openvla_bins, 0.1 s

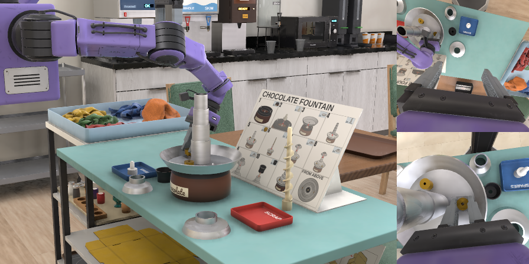R -25 50 1627, -39 91 -10, -61 -18 78, 25. L -93 -324 1718, 0 97 23, -53 -19 83, 94. Base. Camera 537, 0 -97 -23

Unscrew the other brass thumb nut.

127 127 128 128 89 119 46 128 128 128 128 128 128 255 128 128 128
